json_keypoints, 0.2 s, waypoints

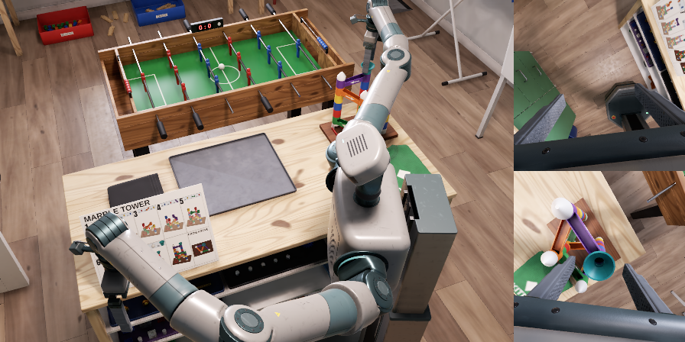R -97 -953 332, 1 -1 -100, -35 -94 0, 88. L 628 272 501, 0 0 -100, 0 -100 0, 128. Base. Camera 295 916 1610, 3 -70 -72, -100 -3 -2
{"right": {"points": [-97.7, -952.6, 451.6, -78.2, -902.6, 331.4, -115.5, -1004.1, 331.8]}, "left": {"points": [628.5, 271.4, 620.6, 628.4, 197.5, 500.6, 628.2, 345.5, 500.7]}, "base": [0.0, 0.0, 0.000]}

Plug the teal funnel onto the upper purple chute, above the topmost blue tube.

{"right": {"points": [-95.4, -942.3, 491.3, -76.1, -892.4, 371.1, -113.3, -993.8, 371.6]}, "left": {"points": [628.5, 271.5, 620.5, 628.4, 197.4, 500.5, 628.3, 345.4, 500.5]}, "base": [-0.1, 0.0, 0.000]}
